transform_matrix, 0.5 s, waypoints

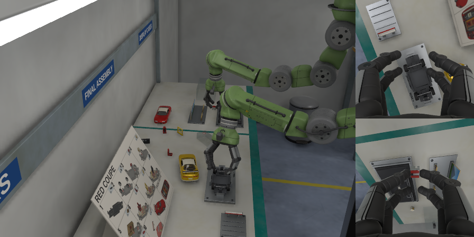R 556 -411 120, -2 -20 -98, 99 -12 0, 14, tips 18 -14 147, 18 16 146, -18 13 146, -18 -13 146. L 514 159 122, 13 35 -93, 93 -36 0, 50, tips 18 33 147, 18 -33 147, -18 -33 147, -18 33 147. Base. Camera 518 1304 875, 12 -89 -44, -99 -13 0
right matrix: 0.118 0.993 -0.020 0.556 0.972 -0.119 -0.203 -0.411 -0.204 0.005 -0.979 0.120; gripper: 0.014; thumb: 0.018 -0.014 0.147; index: 0.018 0.016 0.146; middle: -0.018 0.013 0.146; ring: -0.018 -0.013 0.146
left matrix: 0.335 0.934 0.129 0.514 0.866 -0.359 0.348 0.159 0.371 -0.005 -0.929 0.122; gripper: 0.050; thumb: 0.018 0.033 0.147; index: 0.018 -0.033 0.147; middle: -0.018 -0.033 0.147; ring: -0.018 0.033 0.147
base: 0.000 0.000 0.000

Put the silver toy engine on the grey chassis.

right matrix: 0.117 0.993 -0.020 0.556 0.972 -0.119 -0.202 -0.411 -0.203 0.004 -0.979 0.120; gripper: 0.000; thumb: 0.018 -0.012 0.146; index: 0.018 0.014 0.146; ring: -0.018 -0.014 0.146
left matrix: 0.335 0.934 0.127 0.514 0.866 -0.358 0.348 0.160 0.371 -0.006 -0.929 0.122
base: -0.040 0.121 0.001
